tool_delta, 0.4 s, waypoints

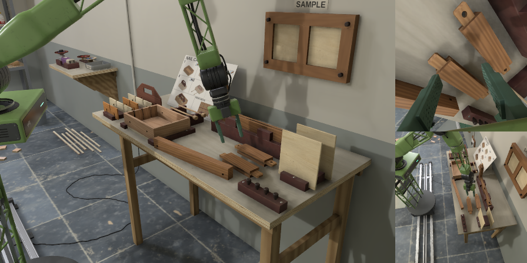R 114 523 1162, 26 95 -15, 96 -24 13, 62. Base. Camera 609, -1 39 92, 100 3 0

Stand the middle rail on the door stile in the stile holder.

R432511529499463463500 B500500500
